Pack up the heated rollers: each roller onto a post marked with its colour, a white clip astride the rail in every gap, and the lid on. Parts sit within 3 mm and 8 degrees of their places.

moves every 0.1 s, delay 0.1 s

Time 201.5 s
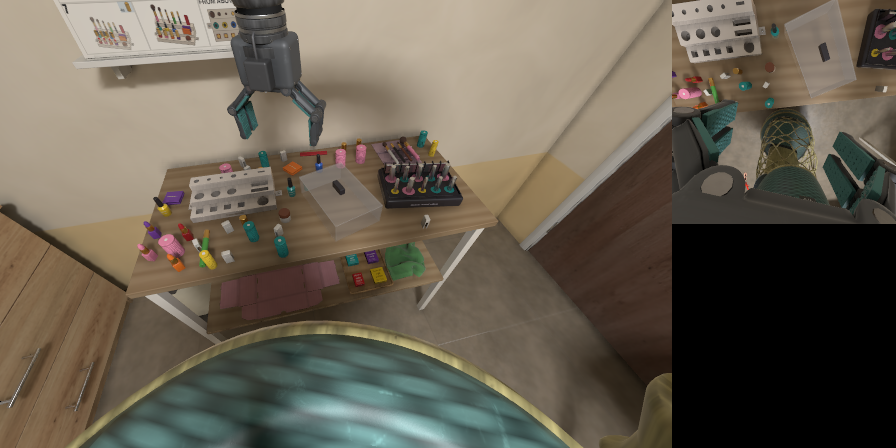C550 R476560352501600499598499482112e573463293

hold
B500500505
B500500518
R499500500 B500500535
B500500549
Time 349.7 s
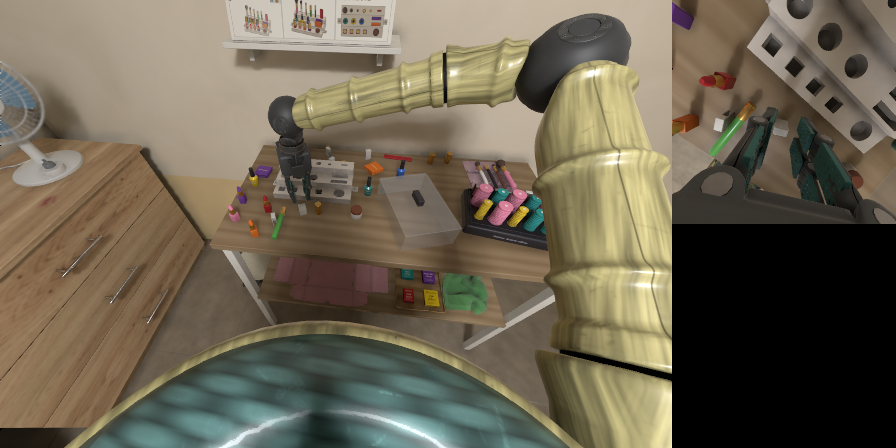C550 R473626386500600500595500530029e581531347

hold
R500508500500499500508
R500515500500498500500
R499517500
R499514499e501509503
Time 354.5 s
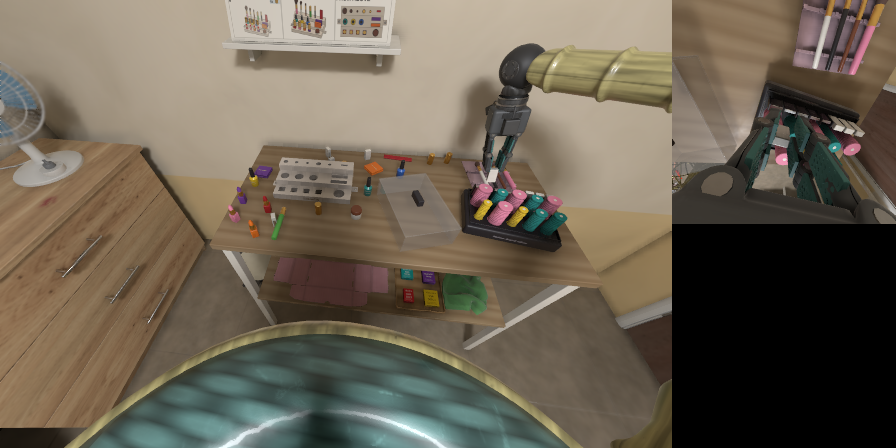C550 R615606395512597478596483477021e654530299

R548504502499503497500e509507491
R539506501499502498500e507507493
R528510499
R516509499
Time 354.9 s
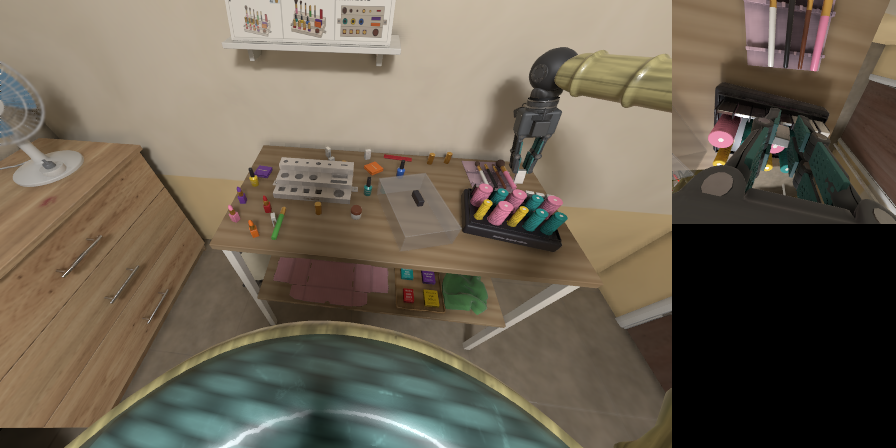C550 R635608395513596475594480473021e658533295

R506505499
R500502499
R499501499
hold
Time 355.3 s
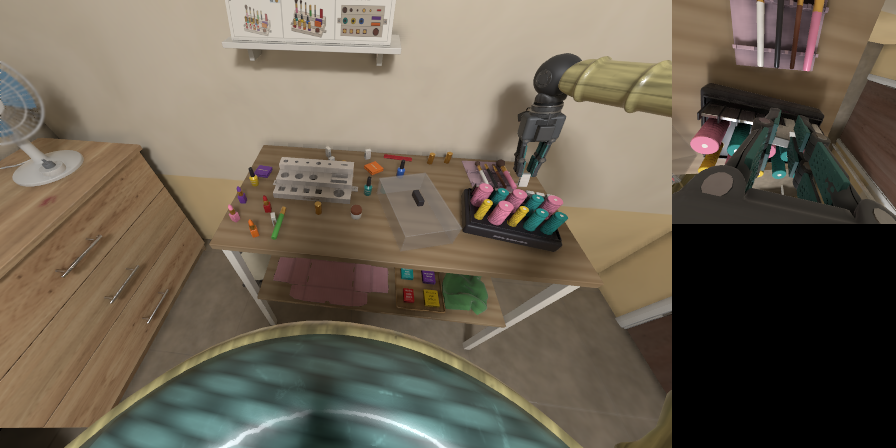C550 R638610395514596476594479473021e659534294

hold
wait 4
R498499501
hold
hold
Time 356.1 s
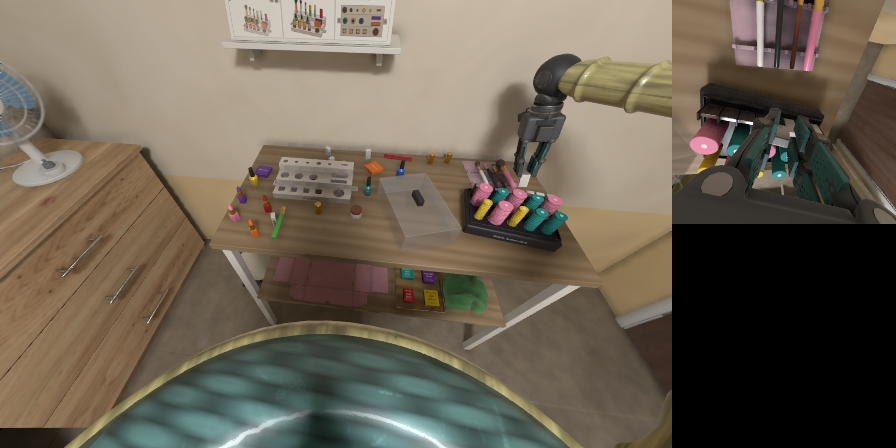C550 R637611395514596476594479473021e659534294

hold
R498502495
R497505492
R497506493499501501500
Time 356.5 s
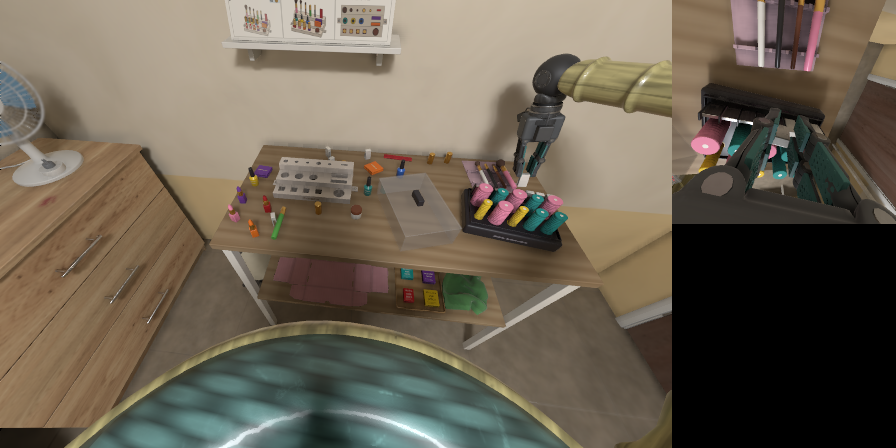C550 R637611394514596475594479473021e659534293

R498505496
R497506499
R497505500
R499504500
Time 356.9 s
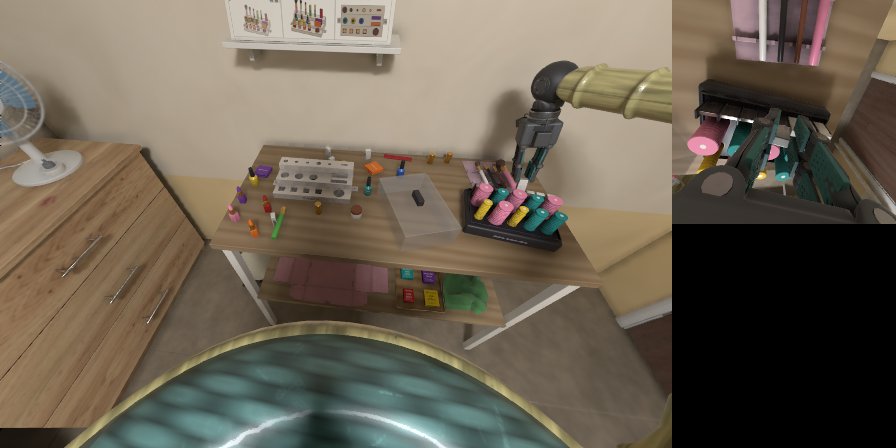C550 R636614392513596474594480473021e660535293

R499503500501500502500
R500502498502500504500
R499501496505500505500e511507487
R500501495510500506500e519511474
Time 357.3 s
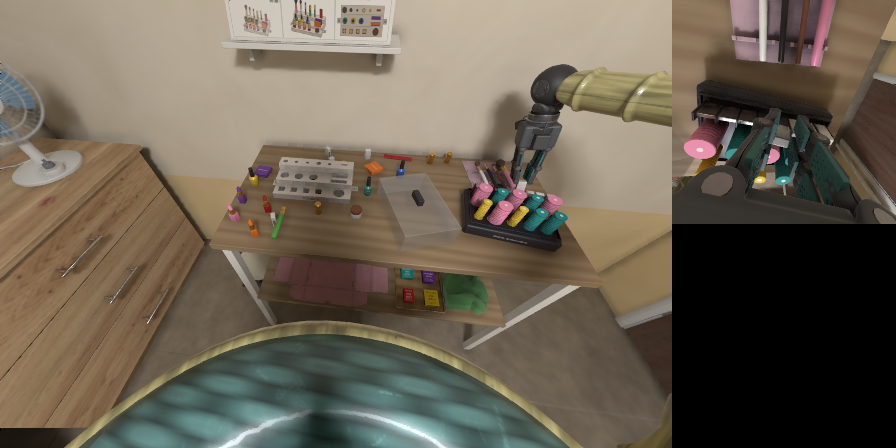C550 R637615392511596475595482473021e661536292

R501503494514500508500
R501508494514500508500
R500511495512500506500
R499508498507500503500
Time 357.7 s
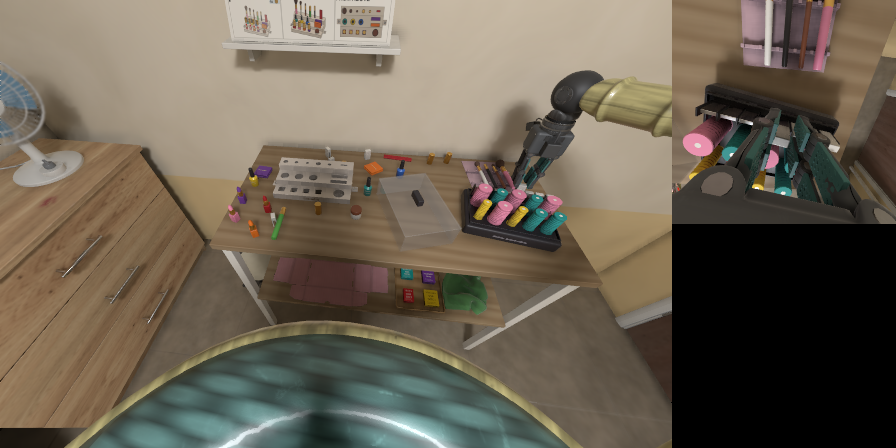C550 R637617390502600493596496471021e669541280

R499502499
hold
hold
R499500500500500500510
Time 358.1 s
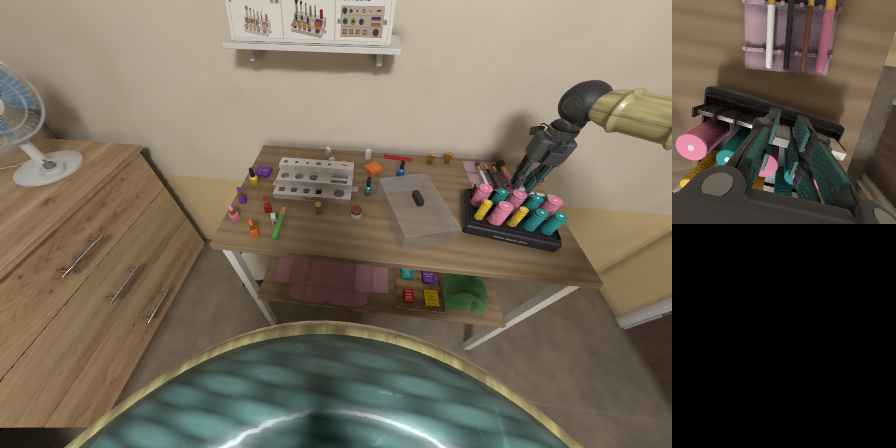C550 R638619389500600499596500471021e672543275

R499500500500500500508
hold
hold
R499494500
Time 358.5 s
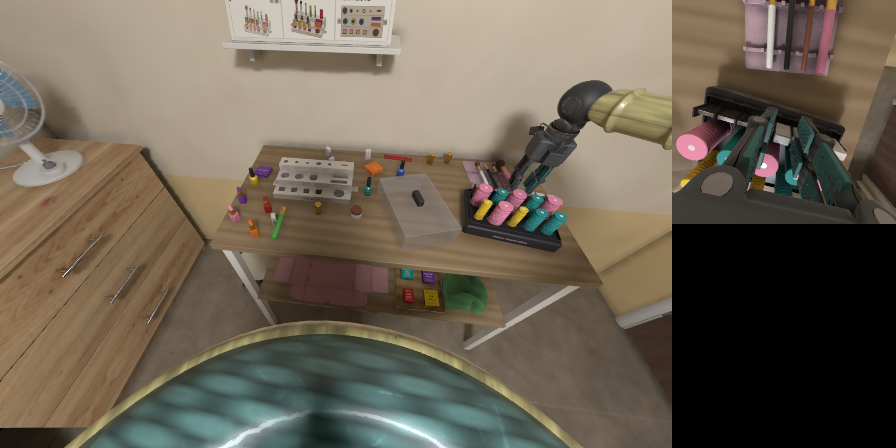C550 R638620389500600499596500471029e672543275

R497484501
R485480506500499500500
R467485513500496500500e489492519
R454492518500494500500e485493528
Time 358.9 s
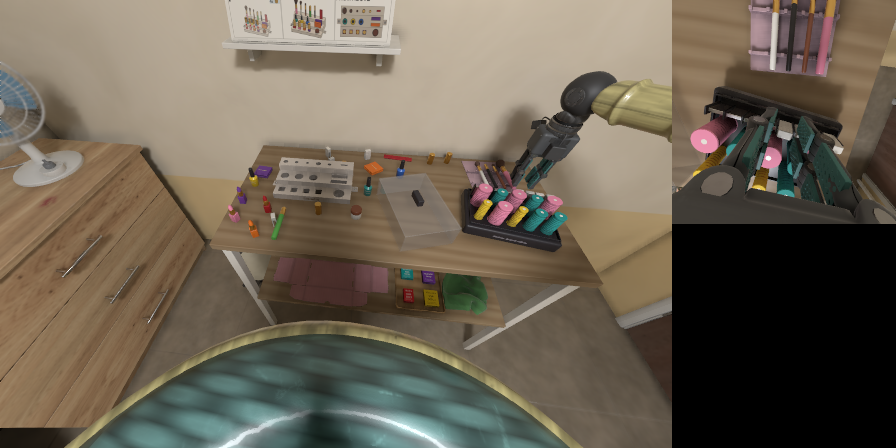C550 R635615390499600499596501471029e670541276

R450497520500493500500e482492531
R449499519501492500500e480492532
R449499519501491500500e479493531
R449499519501490500500e477493532
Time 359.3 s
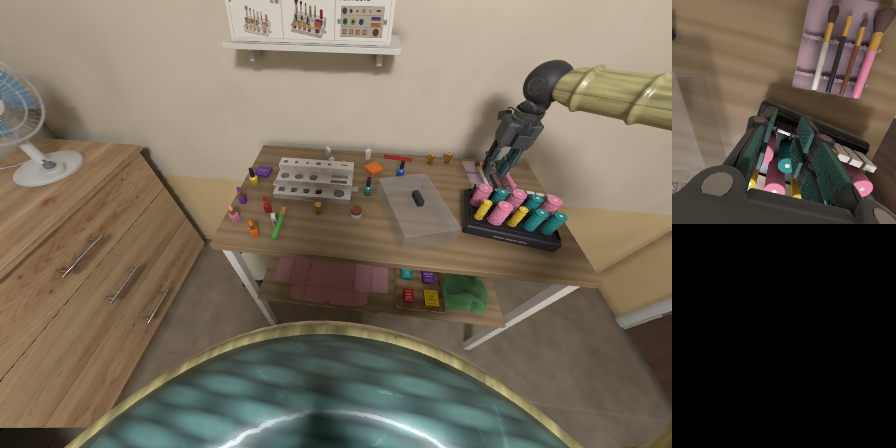C550 R614613398500600499598500482029e663537289

R448500520502489500500e476495532
R448500520502489500500e475496531
R449499519501489500500e474497531
R449499519501488500500e472497531
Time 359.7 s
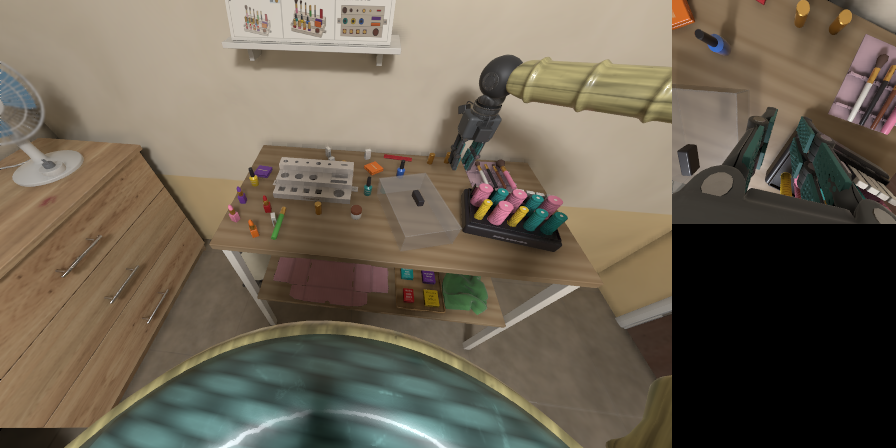C550 R592612407500600501600500498029e652534304

R449500519501488500500e471498530
R449500519502488500500e469499530
R449499519502488500500e468499529
R450499519503488499500e468500527
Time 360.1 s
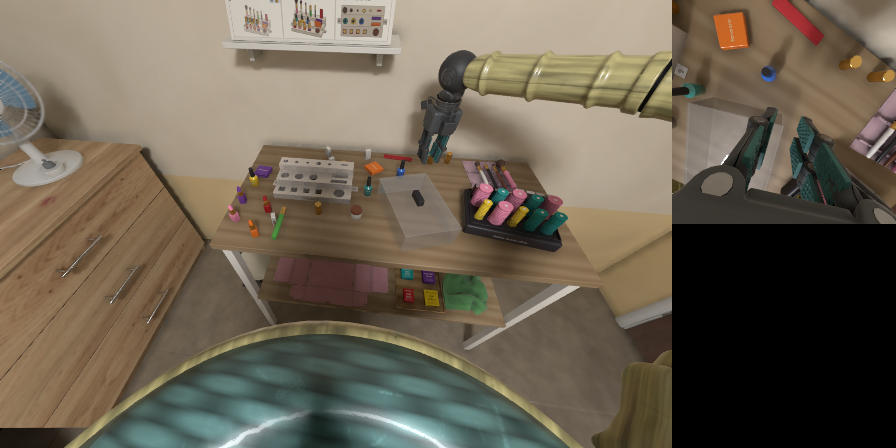C550 R570612415500600502599500516029e639533318

R452500518504489499500e469499524
R454500516506489499500e472498520
R454499516509489498500e473497517
R453500516510490498500e471497517
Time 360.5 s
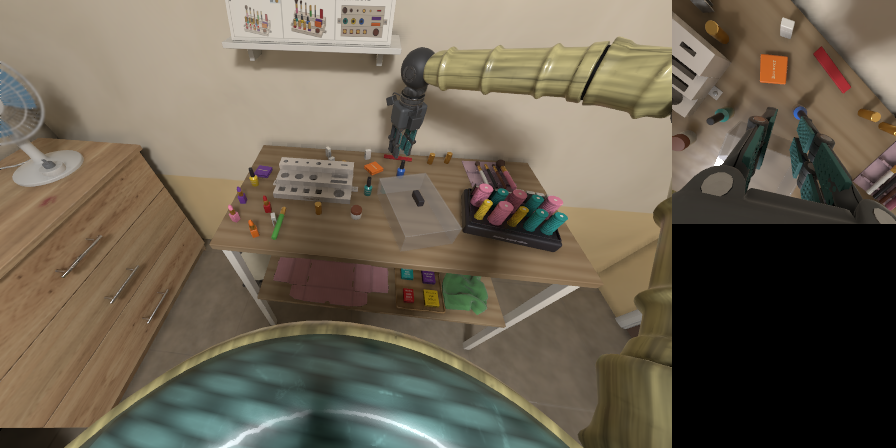C550 R549612423501600507594497533029e625533329

R451500517508490498500e468498518
R451500518506490497500e464500520
R451500518506490497500e462501519
R450501519506491498500e460501518
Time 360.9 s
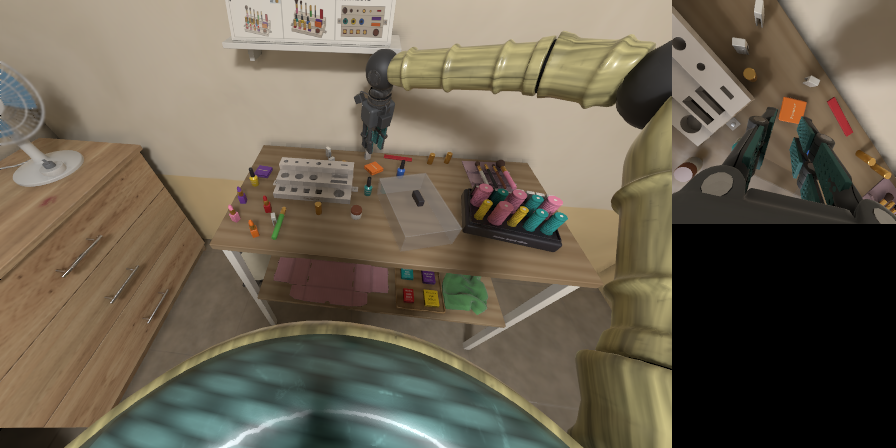C550 R528613431503598519588489546029e611532337

R450502518506492498500e460503517
R452505518505492498500e459506517
R456511518503493498500e459510516
R464517516500495499500e463516515
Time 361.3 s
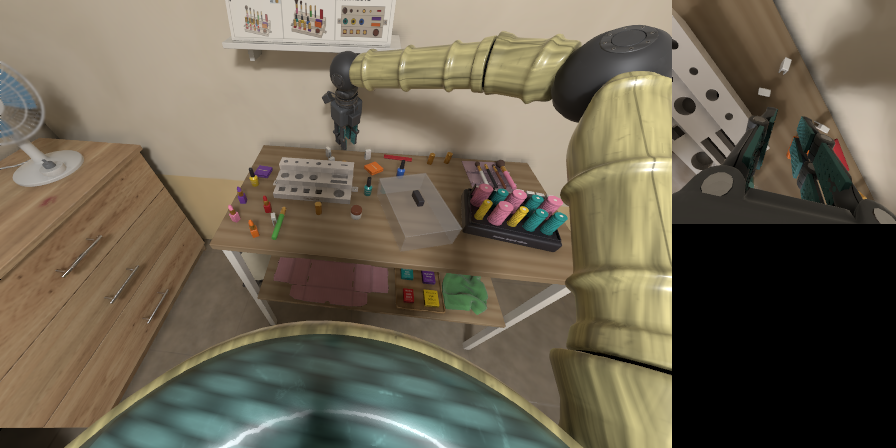C550 R506614439503597526581482556029e592534345

R475521512498497500500e471520514
R486520509493499500500e477522511
R495517507488500501500e480525510
R498514504487500502500
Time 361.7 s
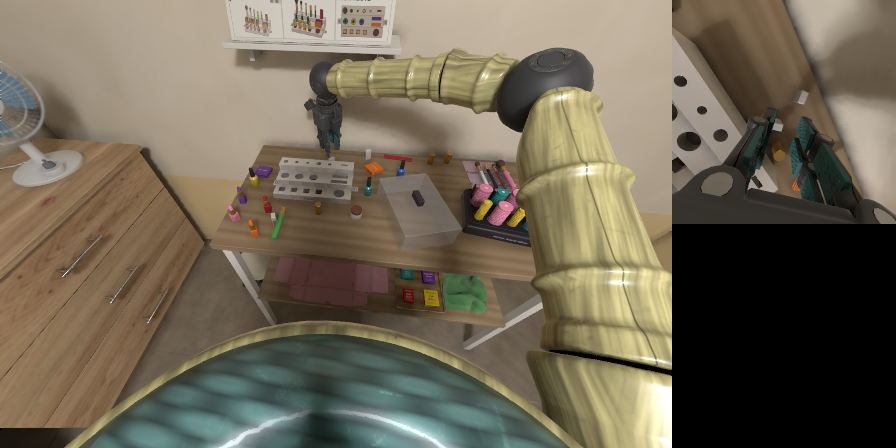C550 R494622445503598521577484561029e578542351

R500508502491500502500
R501503500
R500500499499500500500
R500500500
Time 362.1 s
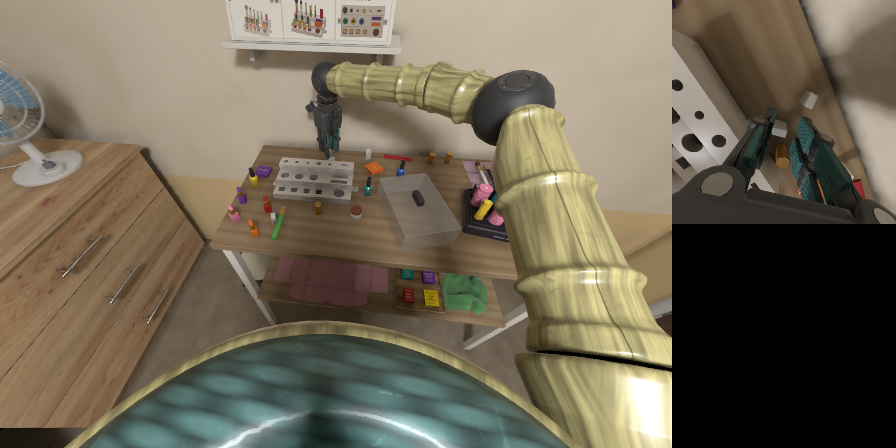C550 R494626446501600507578495563029e574549354

hold
hold
hold
hold
hold
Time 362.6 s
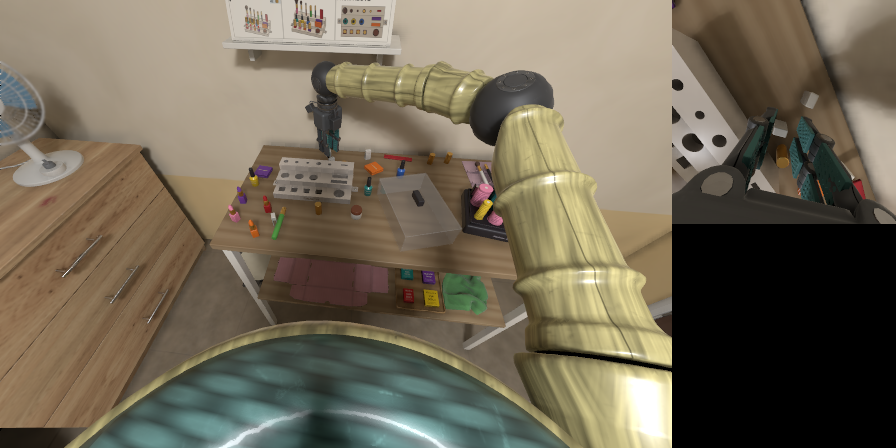C550 R494626446501600507578495563029e573549354

hold
R501500499
hold
R500500500
hold
R499501500500500500508
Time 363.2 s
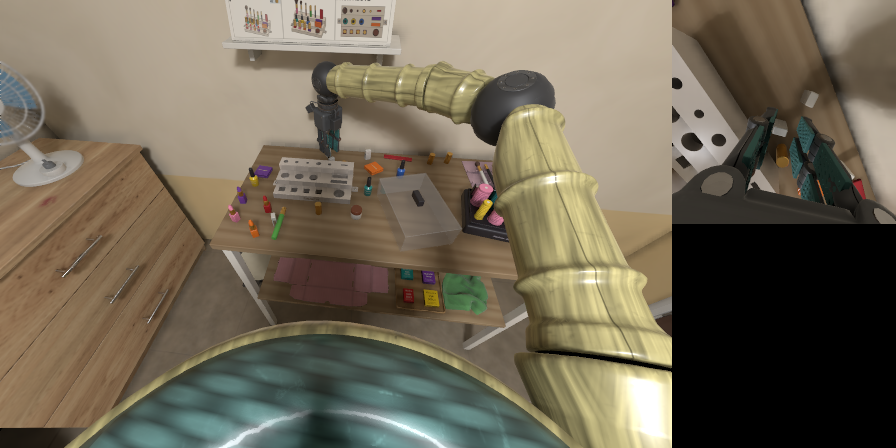C550 R494626446501600507578495563029e573549354

R500507501497501500500
R500514501494501501500
R500518501495501501500
R500515501
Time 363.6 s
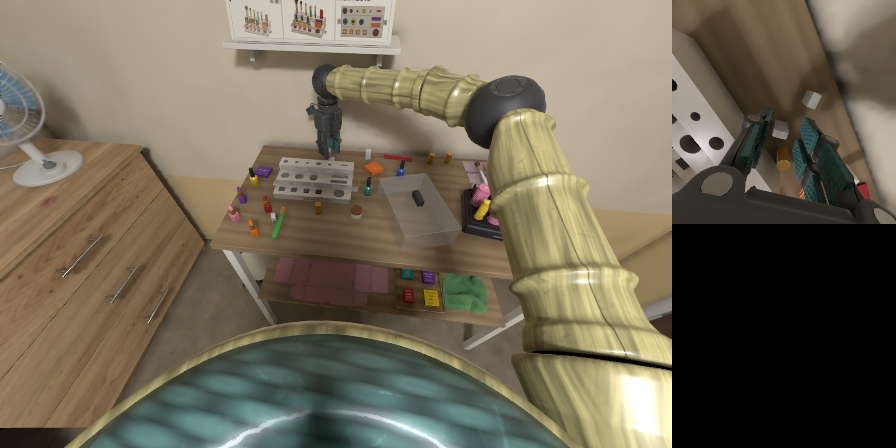C550 R494629446500600502578498562037e571552355

R500507500499500500500
hold
R500500500
R500500499
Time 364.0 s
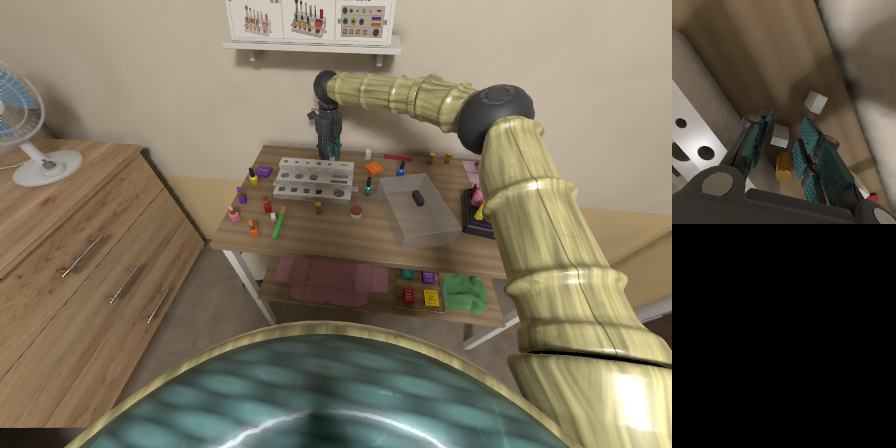C550 R494633446500600500578500562037e570555355

R500500499500500500475
hold
hold
R500499500
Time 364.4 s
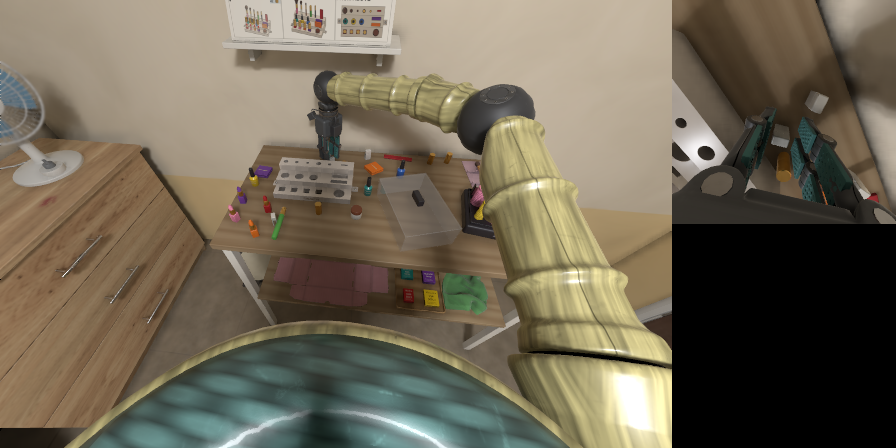C550 R494633446500600500578500562023e570555355

hold
hold
R499498500501500500500
R499491498504500499500e507494498
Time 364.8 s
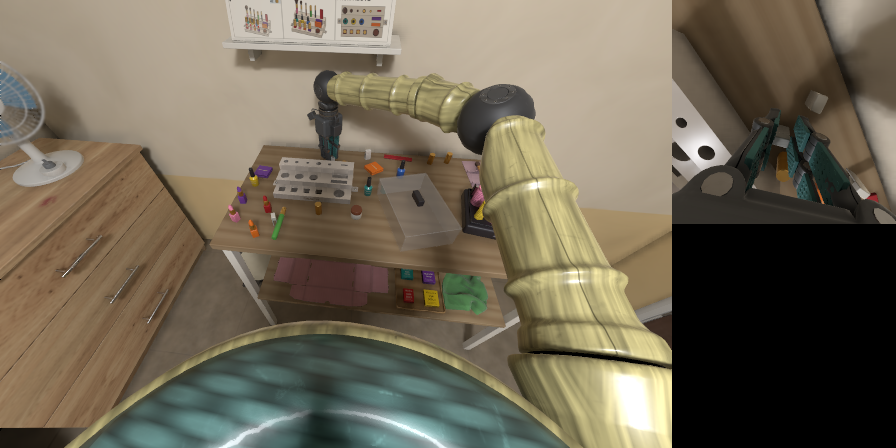C550 R494633446500600500578500562021e570555355

R500482496507500499500
R500477494512500499500
R500475493515500498500
R501473491515502498500e520467488
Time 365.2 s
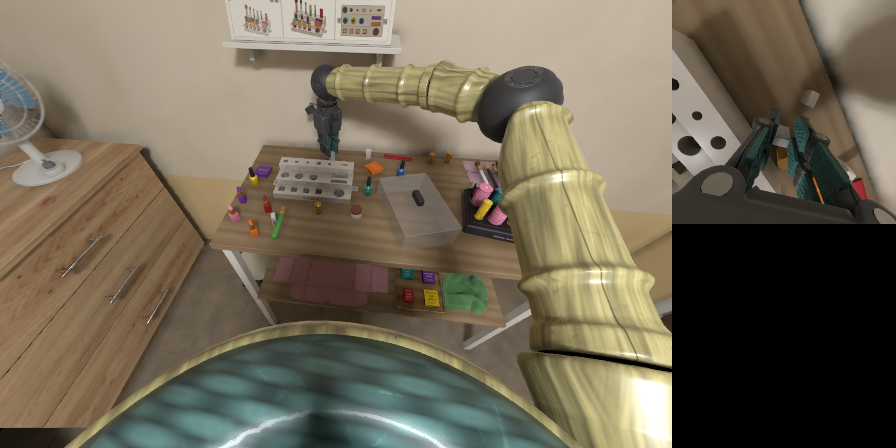C550 R494626444502599514578490561021e575547353

R505469491513503499500e519469488
R516466491507505500500e521470486
R526464490501506501500e525476486
R536471488498507501500e531482485
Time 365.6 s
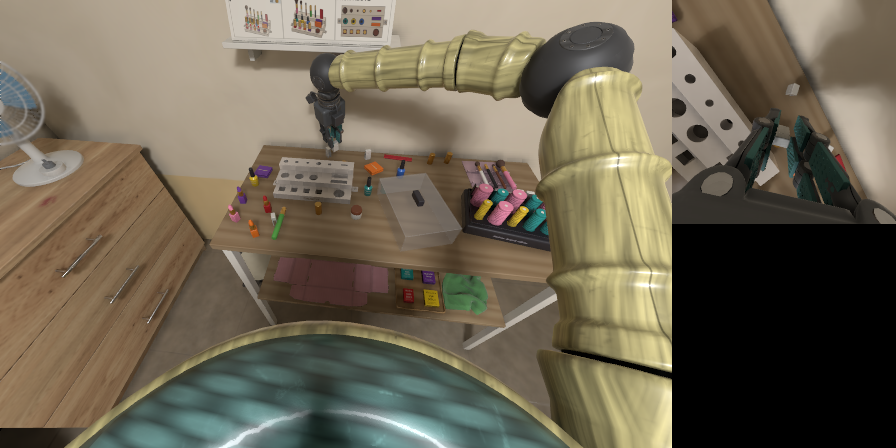C550 R499612440505595529582479554021e584533347

R543481486497508501500e534486484
R546490485495509501500e535493485
R546495486494509501500e533497486
R546499486495510501500e532498486
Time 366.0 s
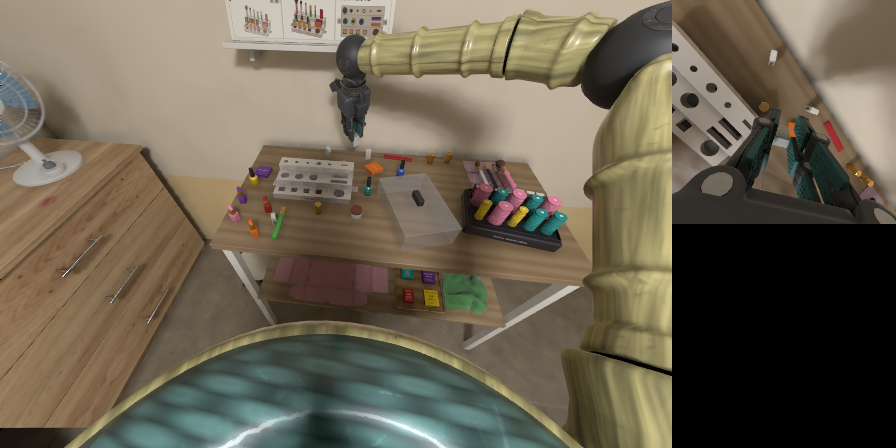C550 R517604434506597525588483545021e598527340

R546500485495511501500e532498484
R547500485495511501500e531499484
R547501486494511500500e529500484
R546501486494511500500e527500485
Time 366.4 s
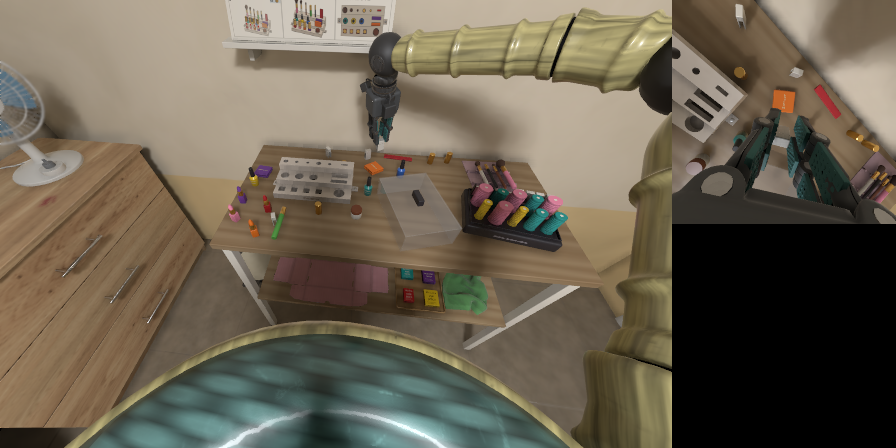C550 R537604428508598518594487531021e613526333

R545501487494511500500e525500485
R543500488492510500500e520502488
R542501490488510500500e514506493
R538502493486509500500e508508498
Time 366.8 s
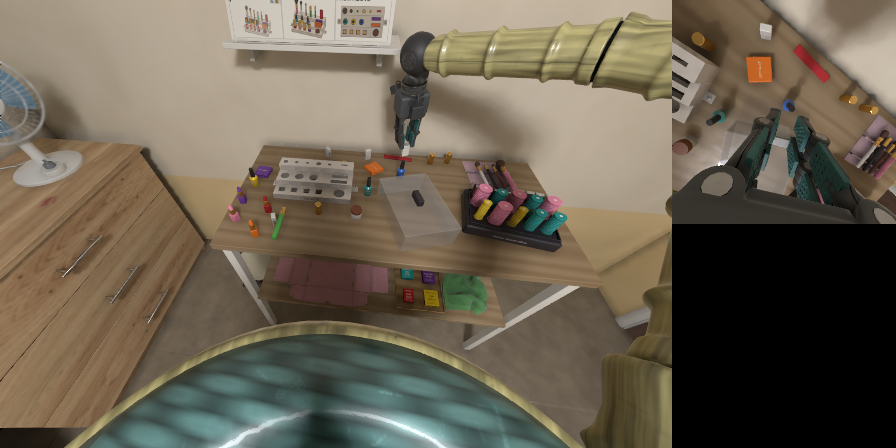C550 R556604422509599506598490517021e624526327

R536503494485509500500e504508501
R537503492488509499500e507506498
R541502489492509497500e513503492
R545501485495510497500e519500485
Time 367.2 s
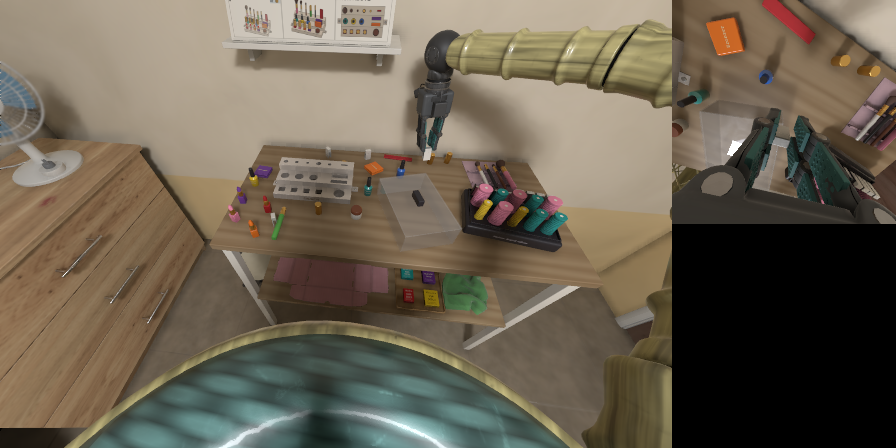C550 R573606419509599486600492505021e628529325

R546500484497510497500e522499481
R547500483498510496500e523499479
R547500483498509496500e523499479
R546499483498509496500e522500479
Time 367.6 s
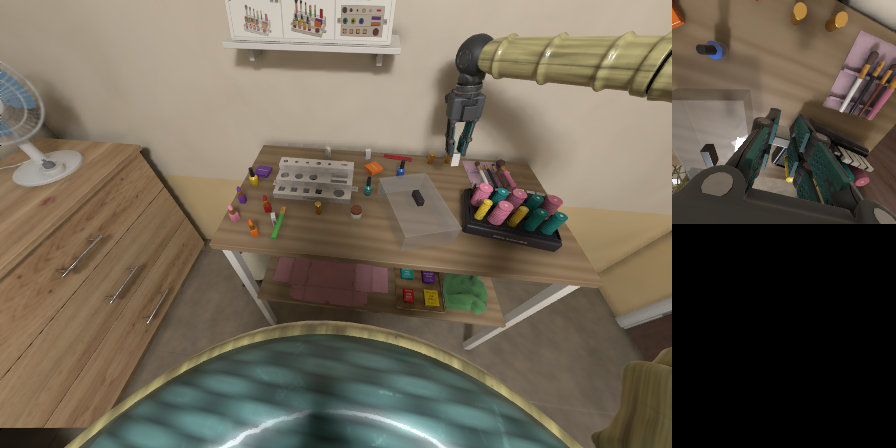C550 R593606412511597481599487490021e637529317

R547500483498508497500e521500478
R548501482499508497500e522502477
R547501482499507497500e521502477
R543503483499506497500e519503479
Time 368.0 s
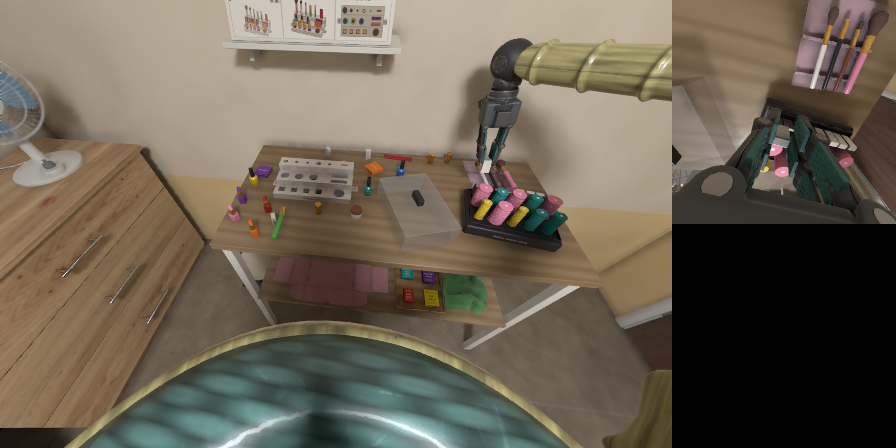C550 R614606404513597478596482478021e647529307

R538505485499505498500e516504482
R529508488e513505485
R519509490e510506490
R509508494500500499500
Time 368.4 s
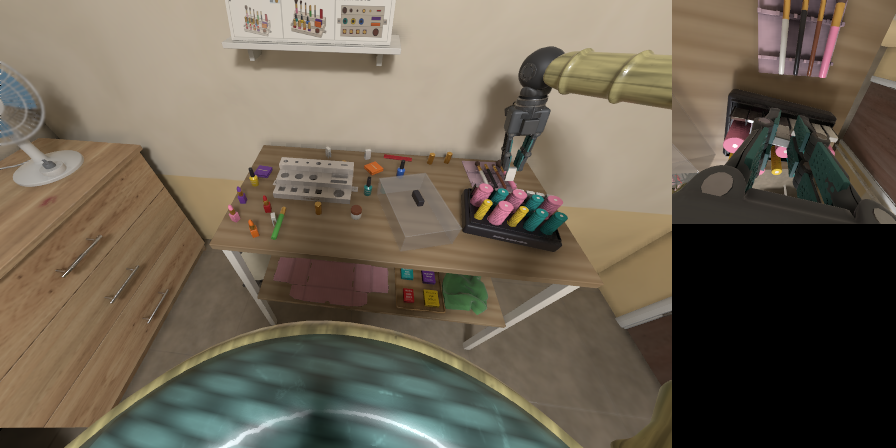C550 R629609398513596476594480473021e655531299

R502504498
hold
R499500500
hold
hold
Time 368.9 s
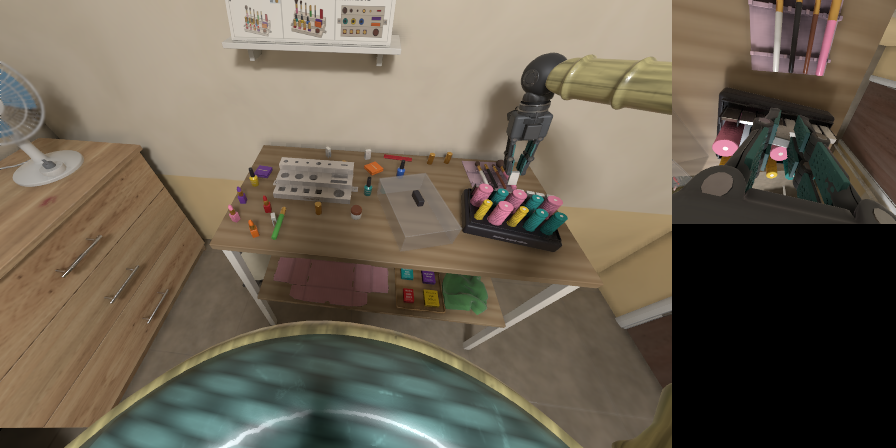C550 R631611397514596476594480473021e656532297

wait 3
R499499500
hold
hold
R499499500
hold
R499500499
R498502495
R497504492499500500500
R498505493
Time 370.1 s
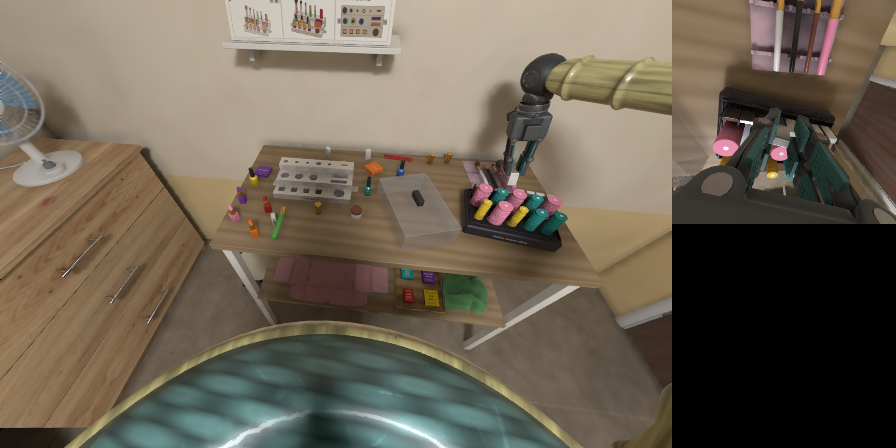C550 R630611396514596476594480473021e657532297

R498505496
R498506498
R498506500
R499504500500500501500
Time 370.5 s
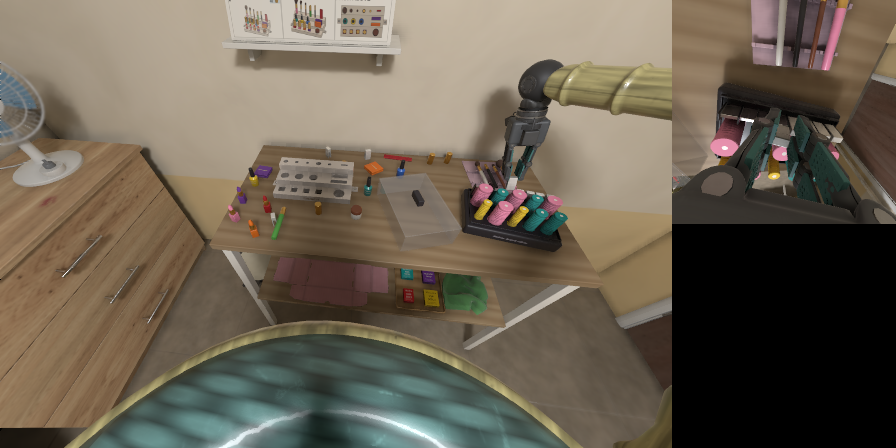C550 R630614394514596475594479473021e657533296

R499503499501501502500
R500502497503501503500
R499501497504500504500
R500501495509500507500
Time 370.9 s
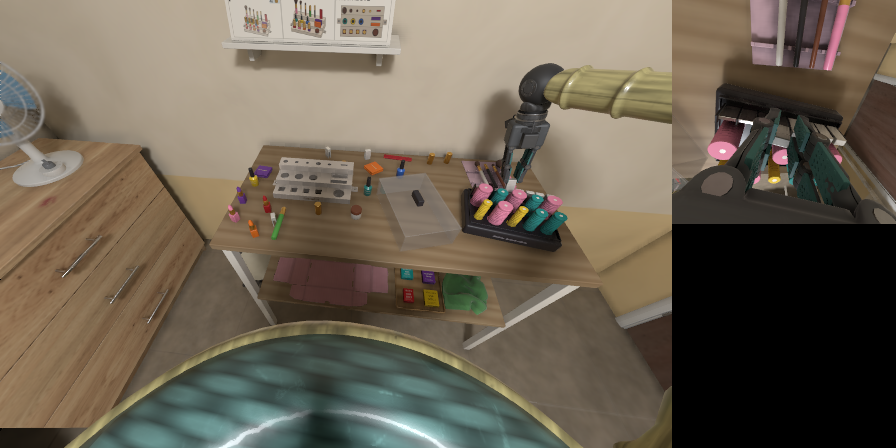C550 R630615393512596477594481473021e658534295

R501503494514500509500e525514466
R502507494515500508500e525517465
R501511496512500505500e518515474
R499508499507500503500
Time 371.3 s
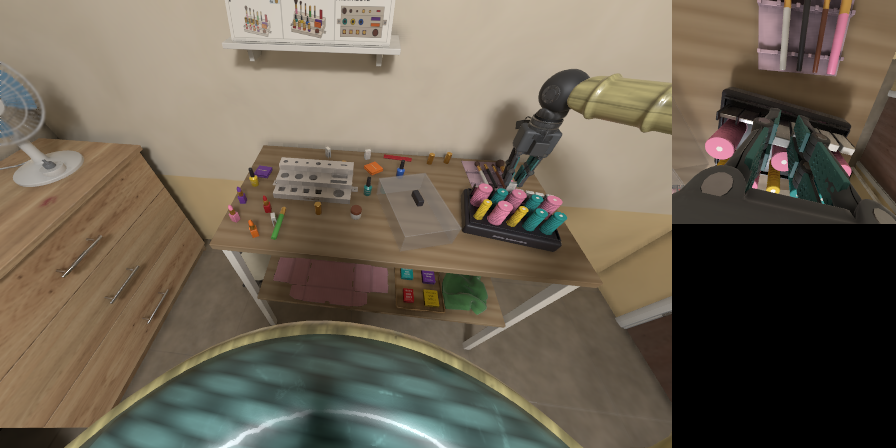C550 R631617391502600493596496471021e667538283

R499502499
R499500500
hold
R499500500500500500510
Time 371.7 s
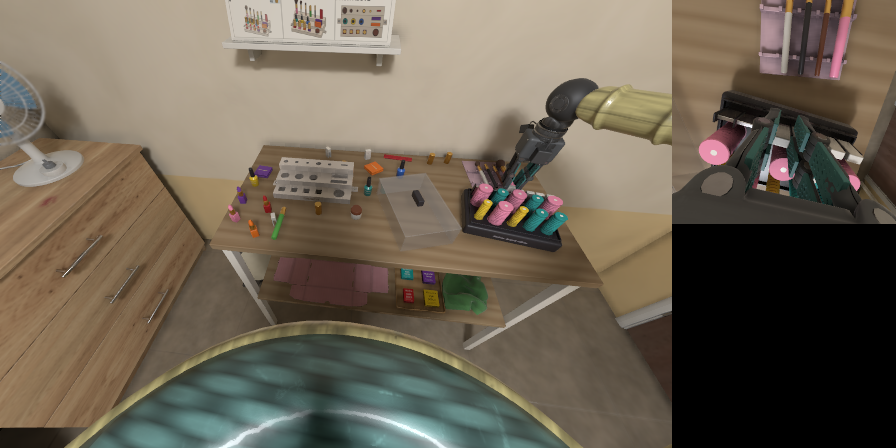C550 R631619390500600500596500471021e670541278

R499500500500500500508
hold
hold
R499498500
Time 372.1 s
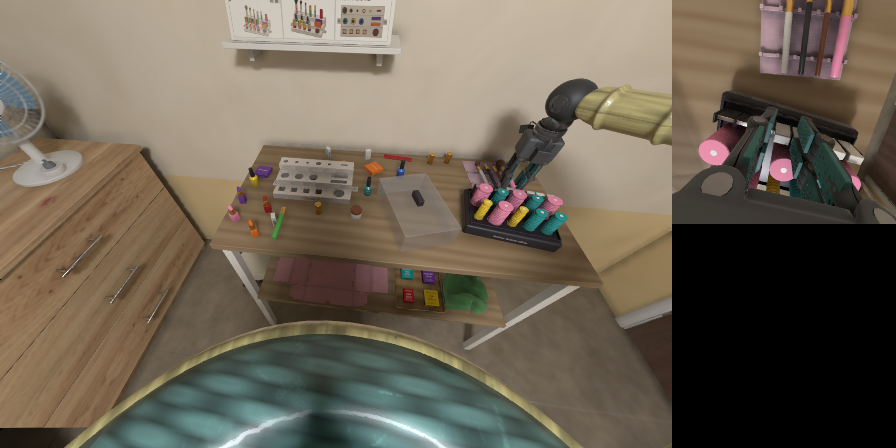C550 R631619390500600500596500471029e670541278

R498489500
R493481499500499500500
R476482497500495500500
R458489495500491500500e493492509
